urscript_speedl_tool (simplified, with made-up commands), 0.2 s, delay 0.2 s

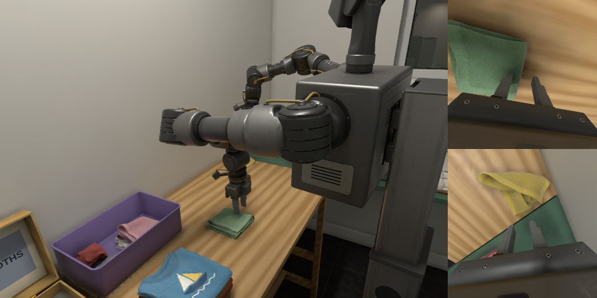R 111 477 1429, -8 99 11, -59 -14 79, 31. L 37 624 957, 5 100 7, 55 -9 83, 40. Base. Camera 662, -2 37 93, 100 4 0

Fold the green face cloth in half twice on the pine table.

right: speedl(in_tool([0.000, 0.000, 0.000, 0.00, 0.00, 0.00]), a=5)
right: rq_move(184)
left: speedl(in_tool([-0.016, -0.019, -0.034, -0.03, -0.01, 0.00]), a=5)
left: rq_move(162)
set_base([0.000, 0.000, 0.00])
